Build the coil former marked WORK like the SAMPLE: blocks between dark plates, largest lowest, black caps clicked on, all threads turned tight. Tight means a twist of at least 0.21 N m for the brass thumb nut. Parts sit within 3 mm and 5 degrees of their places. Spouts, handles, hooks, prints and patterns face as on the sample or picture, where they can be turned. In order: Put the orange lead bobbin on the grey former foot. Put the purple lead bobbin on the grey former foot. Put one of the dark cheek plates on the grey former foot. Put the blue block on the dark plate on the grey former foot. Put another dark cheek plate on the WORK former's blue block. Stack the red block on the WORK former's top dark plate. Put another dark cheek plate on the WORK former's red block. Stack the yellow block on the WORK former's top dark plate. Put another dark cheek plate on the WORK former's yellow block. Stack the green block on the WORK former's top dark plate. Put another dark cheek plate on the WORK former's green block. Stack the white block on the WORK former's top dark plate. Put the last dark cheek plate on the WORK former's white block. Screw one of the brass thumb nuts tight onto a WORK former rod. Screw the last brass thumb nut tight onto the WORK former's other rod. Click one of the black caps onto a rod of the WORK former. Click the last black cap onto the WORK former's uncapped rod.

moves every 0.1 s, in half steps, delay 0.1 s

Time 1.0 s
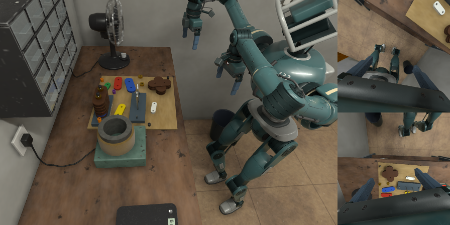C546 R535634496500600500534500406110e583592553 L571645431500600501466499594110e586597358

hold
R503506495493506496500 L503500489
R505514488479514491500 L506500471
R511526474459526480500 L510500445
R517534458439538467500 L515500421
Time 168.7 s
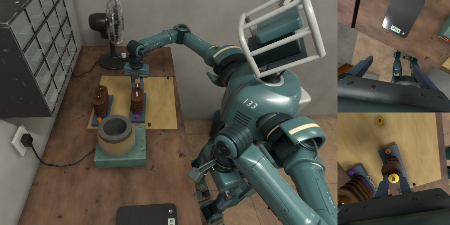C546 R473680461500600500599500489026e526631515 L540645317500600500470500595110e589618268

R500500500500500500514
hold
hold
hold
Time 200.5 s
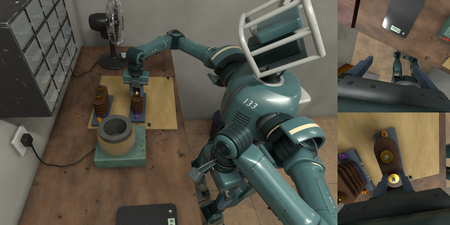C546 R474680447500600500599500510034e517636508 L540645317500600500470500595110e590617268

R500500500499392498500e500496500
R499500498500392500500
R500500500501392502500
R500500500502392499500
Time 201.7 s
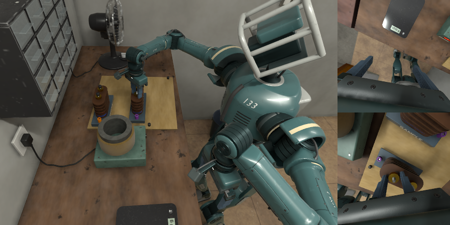C546 R474680447500600500419500559034e517636508 L540645317500600501470499595110e590617268

R500500500500392500500
R500500500502392499500
R500500500502390499500
R500500500502390499500
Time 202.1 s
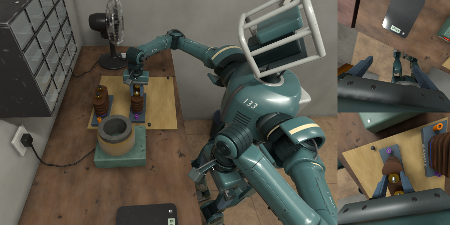C546 R474680447500600500402500482034e517635508 L540645317500600500470500595110e590617268

R500500500499392498500e501492502
R500500500499392498500
R500498500500392500500
R500500500502392499500
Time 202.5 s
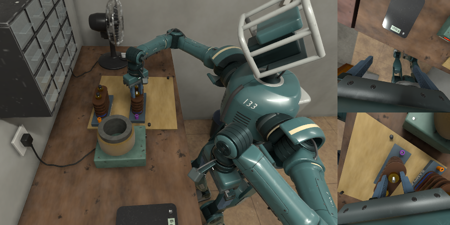C546 R474680447500600500444500417034e517635508 L540645317500600501470499595110e590618268

R500500500502392499500
R500500500500392500500
R500500500500392500500
R500500500502398499500
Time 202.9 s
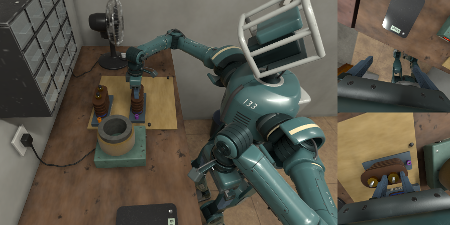C546 R474680447500600500521500402034e517635508 L540645317500600500470500595110e590618268

R500500500502436499500
R500500500500476500500
hold
R500500500500500500466
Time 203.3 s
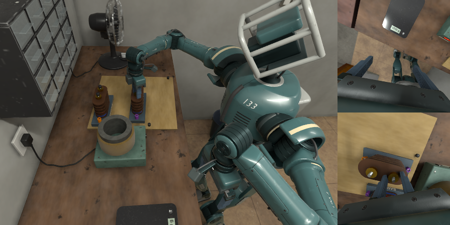C546 R474680447500600500548500412033e517635508 L540645317500600500470500595110e590618268

hold
hold
hold
R500500500500508500500
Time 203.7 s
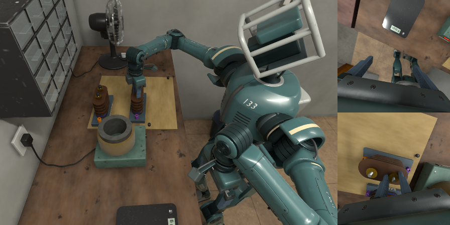C546 R474680447500600500548500412026e517635508 L540645317500600500470500595110e590618268

R500502500500546500500
R500502500498588501500e500492500
R500502500498608501500
R500502500498612501500
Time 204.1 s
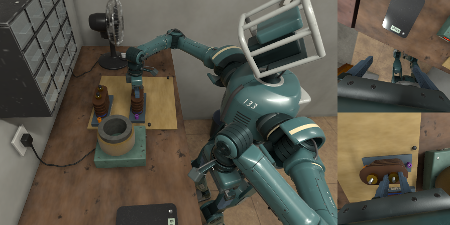C546 R474680447500600500486500401026e517634508 L540645317500600500470499595110e590618268

R500502500498612501500
R500502500498612501500
R500502500498612501500
R500502500499612503500
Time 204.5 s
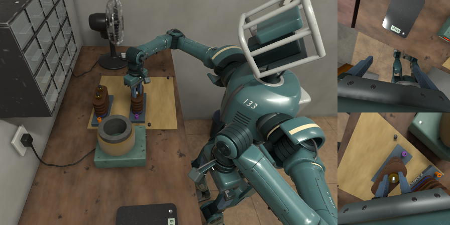C546 R474680447501600500418501443026e517635507 L540645317500600501470499595110e590618268

R500502500499612503500
R500502500499612503500
R500502500499612503500e500494500
R500502500499612503500
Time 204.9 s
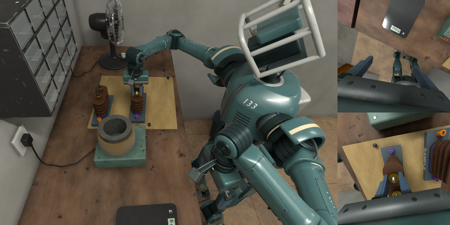C546 R474680447500600500402500522026e517635507 L540645317500600500470500595110e590618268

R500502500499614503500
R500502500499614503500
R500502500500612500500
R500502500500612500500
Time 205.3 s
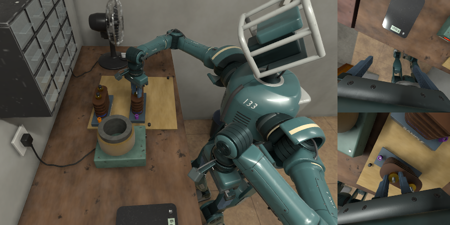C546 R474680447500600500442500581026e517635508 L540645317500600500470499595110e590618268

R500502500500612500500
R500502500500614500500e500498500
R500502500501614502500
R500502500499612503500
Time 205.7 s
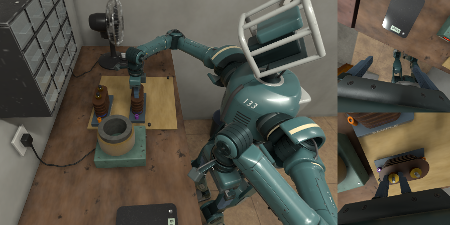C546 R474680447500600500531500595026e517635507 L540645317500600500470500596110e590617268

R500502500498612501500
R500502500498612501500
R500502500498612501500e500498500
R500502500498614501500
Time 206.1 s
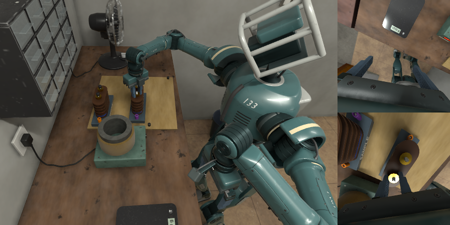C546 R474680447500600500586500551026e517635507 L540645317500600500470500595110e590617268

R500502500498614501500
R500502500499608503500
R500502500501578502500
R500500500500546500510
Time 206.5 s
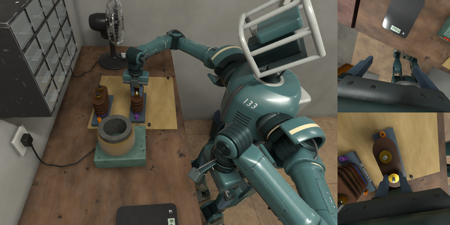C546 R474680447500600500598500481027e517636507 L540645317500600501470499595110e590617268

R500500500500522500507
hold
hold
hold
